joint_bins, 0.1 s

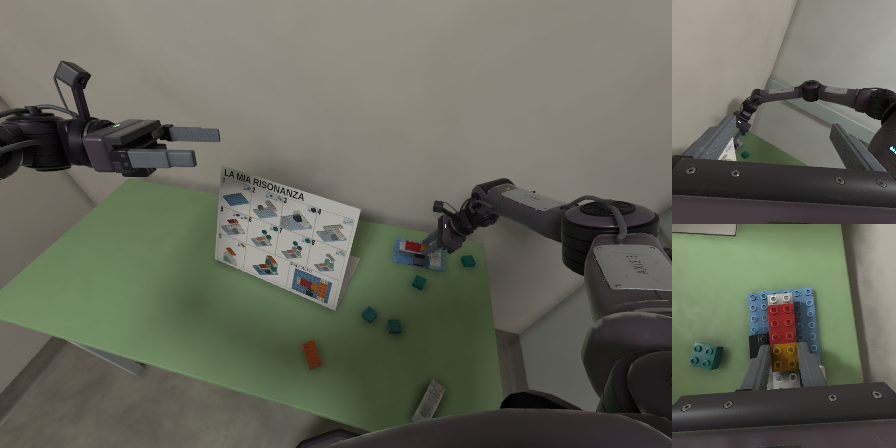R joints 65 50 -100 41 -43 35 -148, 567 -439 48, 24 40 -88, 86 -51 0, 31. L joints 82 51 -73 85 -34 66 -98, 536 69 517, -21 -98 -7, -94 18 30, 110. Torso joints 783. Base. Head -16 48. Camera 132 -23 752, 64 -18 -75, -28 -96 0

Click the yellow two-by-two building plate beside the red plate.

128 128 128 128 128 128 128 106 128 128 128 128 128 128 128 255 128 128 128 128 128 128
